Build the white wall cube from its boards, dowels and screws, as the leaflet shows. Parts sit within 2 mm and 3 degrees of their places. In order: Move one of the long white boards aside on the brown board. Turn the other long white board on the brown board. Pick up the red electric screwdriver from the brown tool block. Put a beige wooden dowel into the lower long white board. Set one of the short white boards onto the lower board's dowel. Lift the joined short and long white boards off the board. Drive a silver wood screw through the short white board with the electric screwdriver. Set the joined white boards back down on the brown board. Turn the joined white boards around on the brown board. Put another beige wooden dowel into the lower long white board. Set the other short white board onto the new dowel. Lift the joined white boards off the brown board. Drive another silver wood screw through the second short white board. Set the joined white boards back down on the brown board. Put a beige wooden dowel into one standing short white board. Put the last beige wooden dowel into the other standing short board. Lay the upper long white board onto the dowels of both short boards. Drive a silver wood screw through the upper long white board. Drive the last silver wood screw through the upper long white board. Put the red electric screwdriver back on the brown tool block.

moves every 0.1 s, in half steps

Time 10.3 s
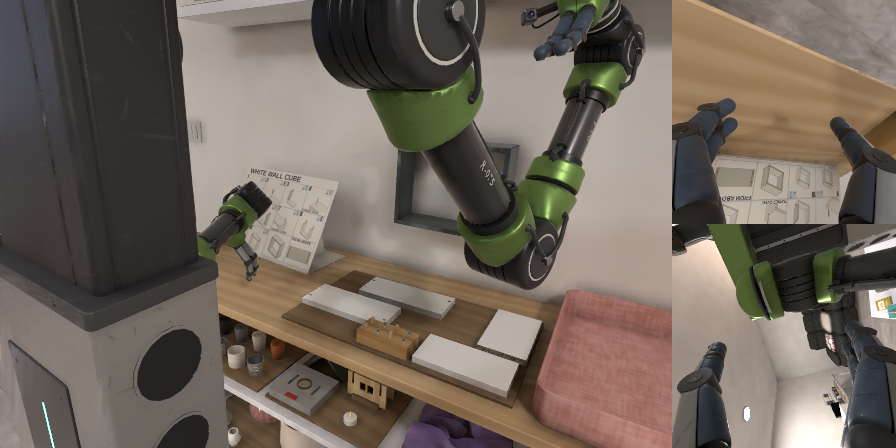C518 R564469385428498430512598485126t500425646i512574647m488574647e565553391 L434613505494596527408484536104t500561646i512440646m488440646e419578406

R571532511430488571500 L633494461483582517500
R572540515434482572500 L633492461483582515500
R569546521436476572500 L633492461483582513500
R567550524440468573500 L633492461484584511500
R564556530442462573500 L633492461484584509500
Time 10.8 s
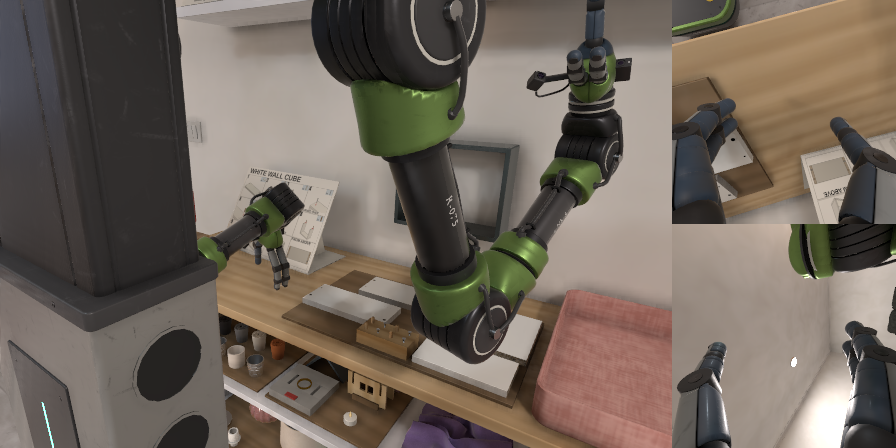C518 R580476389456437437472577442126t500425646i512574647m488574647e544571373 L461611497496598518445482581104t500561646i512440646m488440646e417578408

R559560535446456574500 L633492461484584509500
R556564539450452574500 L633492461482584507500
R551568544456448573500 L633492461483584505500
R546570547460446574500 L633492459483584503500
R542572550467444573500 L635492461486584501500
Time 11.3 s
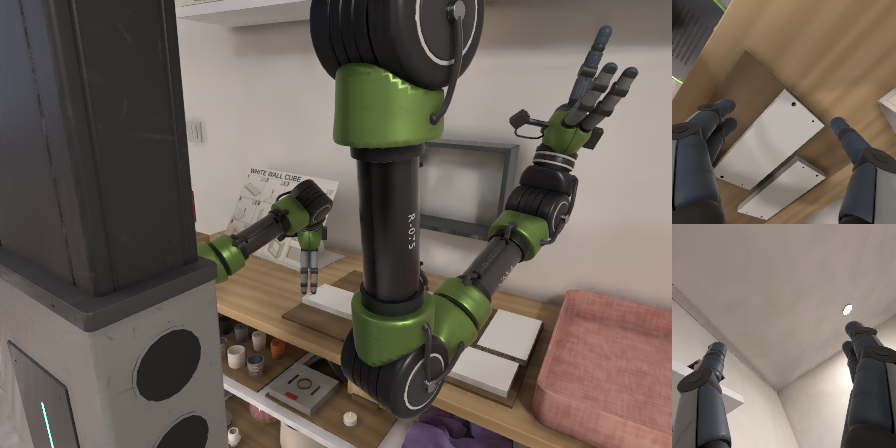C518 R592489398515411457469537412126t500425646i512574647m488574647e520578357 L488610488497600509499491600104t500561646i512440646m488440646e422578414

R536570549471446570500 L635490461486584501500
R527558541480456557500 L629492462486582499500
R519542532484468542500 L620492465486576499500
R511524518491482525500 L598494473488562498500
L573494481491544496500
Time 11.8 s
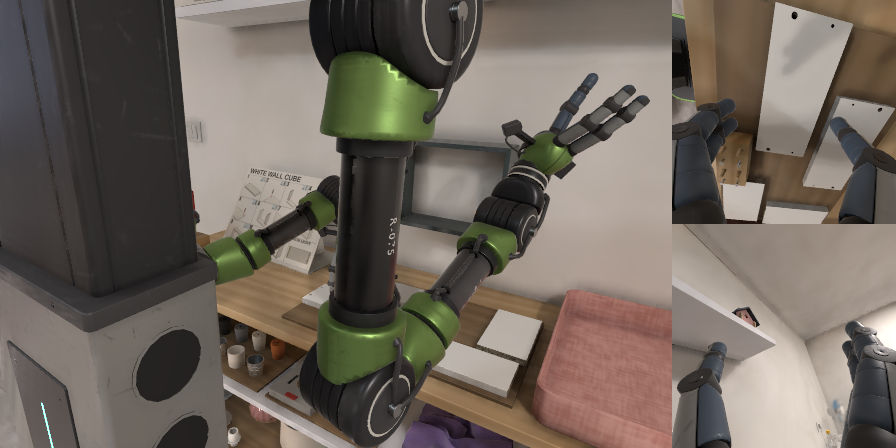C518 R598499406552418477484517403126t500425646i512574647m488574647e508578346 L511609481498600502549499587104t500561646i512440646m488440646e433577420

L543494489494526497500
hold
hold
hold
hold
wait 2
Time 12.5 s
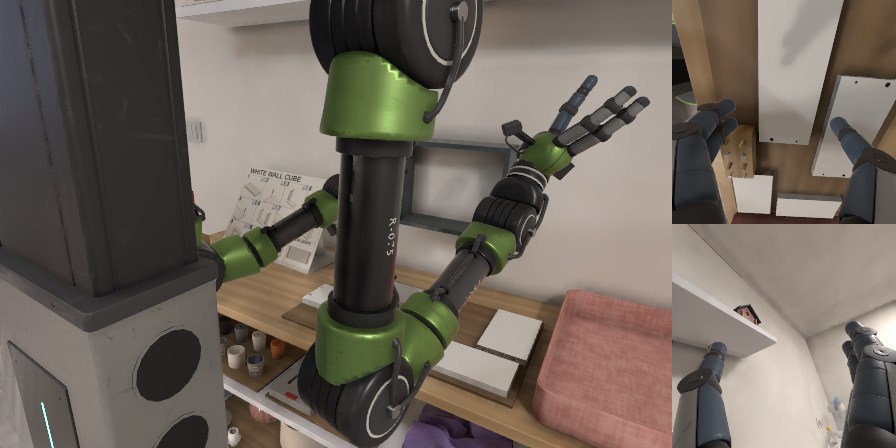C518 R599499406553418477484517403126t500425646i512574647m488574647e507578346 L515608480499600500556500583104t500561646i512440646m488440646e435577422

hold
R496498497 L498500500
hold
hold
R496498497
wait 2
R498500500500498502500
R503510505497496506500
R512530514491492515500
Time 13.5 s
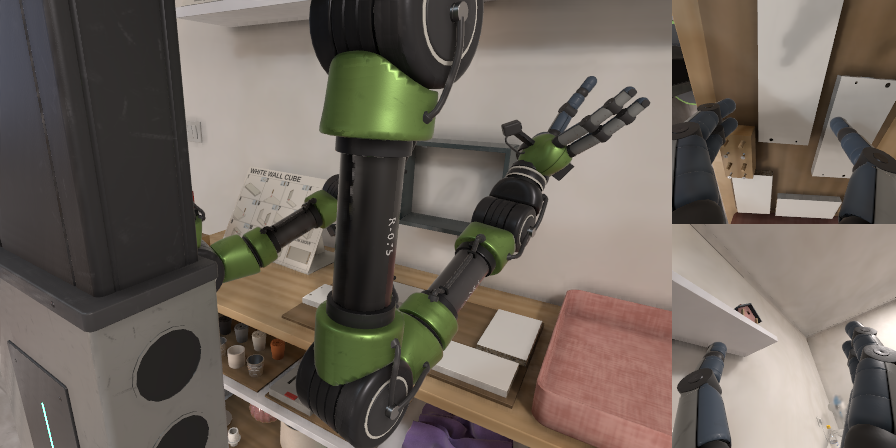C518 R599500406555419479485516402126t500425646i512574647m488574647e507578346 L515609481500600500556500583104t500561646i512440646m488440646e435577422

R522560526485488526500
R532594536478484541500
R537634541472482556500
R540676538467480571500
R532720526464482585500
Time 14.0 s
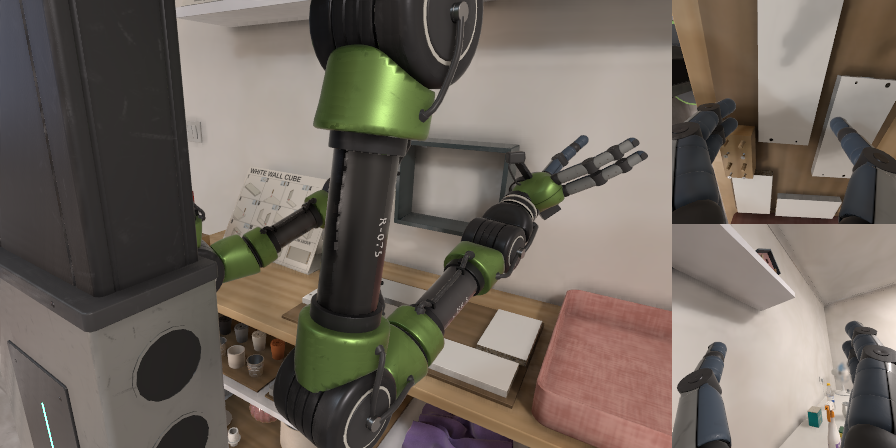C518 R606524414580440498494495400126t500425646i512574647m488574647e502577340 L515609481500600500556500583104t500561646i512440646m488440646e435577422

R520758504464488599500
R509780475466498608500
R511766451481510617500
R520730443503522620500
R521690449523530622500
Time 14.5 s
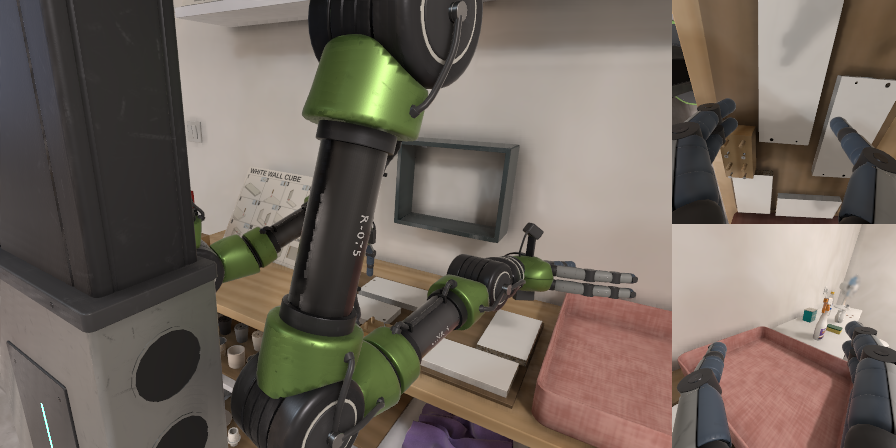C518 R611576409599511501503482402126t500425646i512574647m488574647e493574332 L515609480500600500556500583104t500561646i512440646m488440646e435577422

R511660461535534622500 L498500500
R488636474537536620500
R466612484536534616500
R448586493533530610500
R435562499528528603500
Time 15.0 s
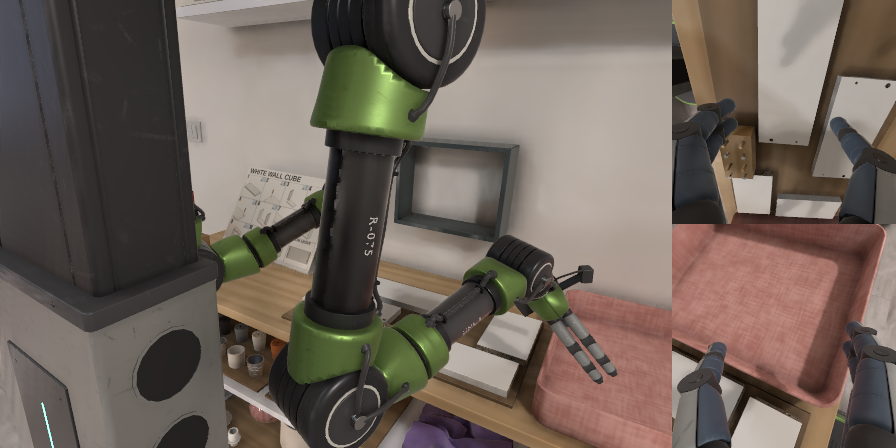C518 R606603404560580494486503401126t500425646i512574647m488574647e499577342 L515609481500600500556500583104t500561646i512440646m488440646e435577422

R433538500524524594500
R436520497518520582500
R447506490514518572500
R458498486508516558500
R470492485506514546500
